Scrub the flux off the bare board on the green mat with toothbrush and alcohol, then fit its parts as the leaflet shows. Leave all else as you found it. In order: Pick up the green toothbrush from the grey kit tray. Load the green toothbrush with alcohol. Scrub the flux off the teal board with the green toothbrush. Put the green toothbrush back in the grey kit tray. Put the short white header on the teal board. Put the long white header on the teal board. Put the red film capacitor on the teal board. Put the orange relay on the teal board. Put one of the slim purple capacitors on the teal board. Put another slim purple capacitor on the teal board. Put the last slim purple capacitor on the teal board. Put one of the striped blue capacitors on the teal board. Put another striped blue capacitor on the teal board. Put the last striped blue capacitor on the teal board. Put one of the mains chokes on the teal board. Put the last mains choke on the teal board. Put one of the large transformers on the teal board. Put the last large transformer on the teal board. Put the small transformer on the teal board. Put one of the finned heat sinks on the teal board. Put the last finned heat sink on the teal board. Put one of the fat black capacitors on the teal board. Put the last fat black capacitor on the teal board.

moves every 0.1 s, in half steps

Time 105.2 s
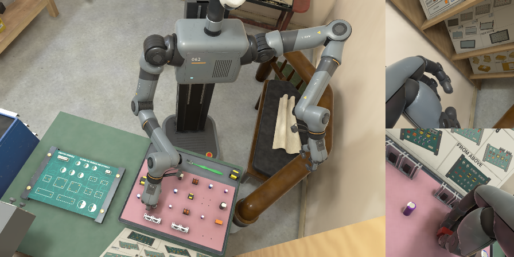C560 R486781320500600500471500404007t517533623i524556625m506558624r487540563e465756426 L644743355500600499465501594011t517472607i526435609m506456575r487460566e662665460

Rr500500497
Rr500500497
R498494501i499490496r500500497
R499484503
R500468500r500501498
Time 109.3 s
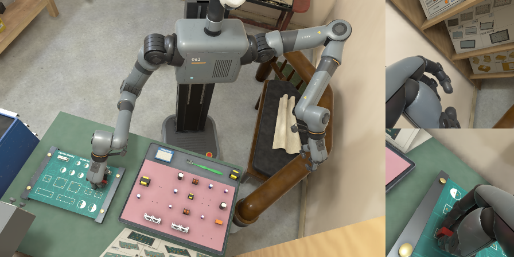C560 R429779340500600499466499406011t516531624i524558625m506560624r487542556e450754449 L644743355500600499465501594011t517472607i526435609m506456575r487460566e662665460

R500500500t500498500i500503500m500503500
R500490500t500492500i501511500m500508500r500499504
R500476500t501490500i501513500m500511500r500498506
R502454499t501493500r500498506
R510436497t500497500r500500506
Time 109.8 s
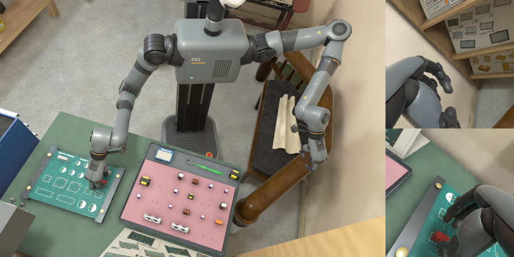C560 R429772340500600499466499406033t517522624i526571625m506571624r487540563e449753447 L644743355500600499465501594011t517472607i526435609m506456575r487460566e662665460

R534432489
R563440480
R584460474i500500499r500500501
R594480471502498499500
R599494469r500500501
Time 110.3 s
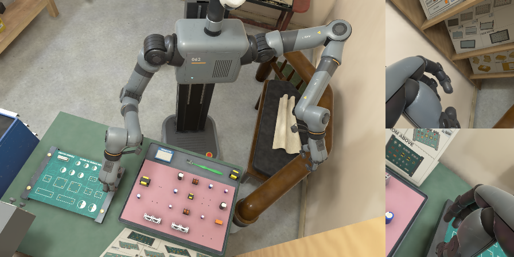C560 R449760333501600499467500406034t517521624i526572624m506572624r487540566e451753437 L644743355500600499465501594011t517472607i526435609m506456575r487460566e662665460

R601498466
R601500466
R599500469500498500500
R599500469
R597500470500498500500e534496456
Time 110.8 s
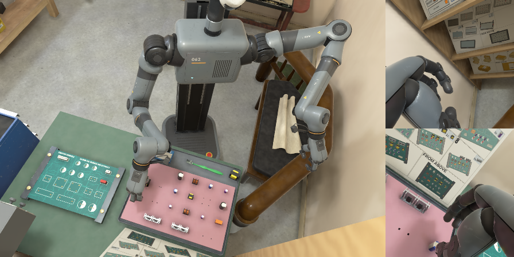C560 R476760324500600500468500405034t517521624i526572624m506572624r487541567e460754425 L644743355500600499465501594011t517472607i526435609m506456575r487460566e662665460

R599500469e538494453
R599500469500498500500e542492453
R601500468
R599500469
R599500469500498500500
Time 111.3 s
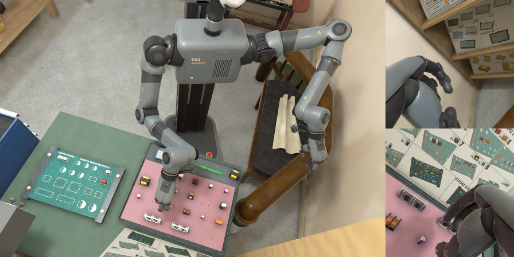C560 R503761316500600500469500405034t517521624i526572624m506572624r487541567e472752412 L644743355500600499465501594011t517472607i526435609m506456575r487460566e662665460

R601500468e539476452
R599500469e530470449
R597500470499498498500e528464447
R599498469e531458446
R599498469e530450442
